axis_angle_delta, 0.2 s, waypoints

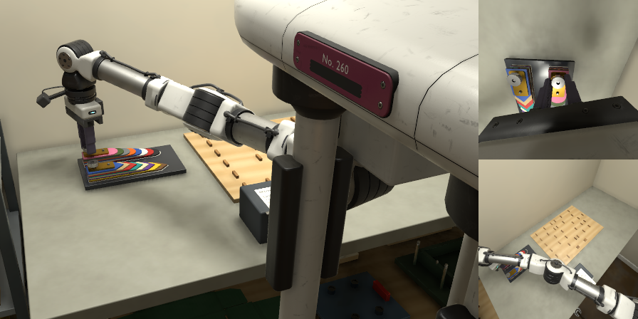R 870 315 59, 0 0 -100, 97 24 0, 25. Base. Camera -343 438 620, 82 -35 -45, -39 -92 1

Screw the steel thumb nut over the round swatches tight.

position: 0.1 0.1 0.1; rotation: 0.00 0.00 -1.00 27.5; gripper: 1.5
base: 0.0 0.0 0.0
